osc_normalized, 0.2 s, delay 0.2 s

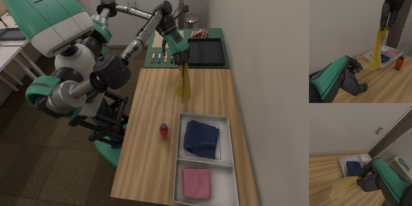R 523 90 382, 7 5 -100, 64 -77 0, 0, tips 14 42 123, 21 56 125, 4 57 125, -13 51 122, -27 53 110. L 436 292 254, -4 -62 -79, -94 29 -18, 42, tips 15 -18 124, 21 -76 126, 4 -75 126, -13 -76 121, -27 -78 109. Base. Camera 530 -492 876, -17 55 -82, 98 15 -10

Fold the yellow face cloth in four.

[0.002, -0.002, -0.002, 0.000, 0.000, 0.000, 1.00, 0.000, 0.000, 0.000, 0.000, 0.000, 0.000, 0.000, 0.000, 0.000, 0.000, 0.000, 0.000, 0.000, 0.000, 0.000, 0.021, -0.053, -0.023, -0.112, -0.015, 0.154, 0.06, 0.000, 0.000, 0.000, 0.000, -0.006, 0.000, 0.000, -0.006, 0.000, 0.000, -0.006, 0.000, 0.000, 0.000, 0.000, 0.000, 0.000, 0.000]
